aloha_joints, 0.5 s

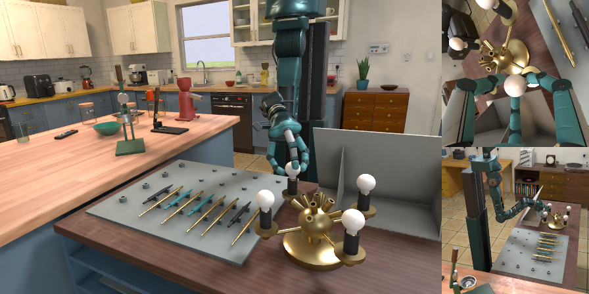R joints -5 1 134 31 -64 165, 483 136 171, 45 39 -81, -73 -36 -58, 46, tips 0 -31 152, 27 16 152, -27 16 152. Torso joints 743. Base. Camera 1201 335 481, -82 -48 -31, -49 87 -6
[-0.081, 0.014, 2.337, 0.541, -1.125, 2.880, 0.31, 0.000, -0.031, 0.152, 0.027, 0.016, 0.152, -0.027, 0.016, 0.152, 0.743, 0.000, 0.000, 0.000]

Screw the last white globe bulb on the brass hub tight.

[-0.062, 0.420, 2.041, 0.966, -1.934, 2.200, 0.36, 0.000, -0.035, 0.153, 0.030, 0.017, 0.152, -0.030, 0.017, 0.152, 0.743, 0.000, 0.000, 0.000]
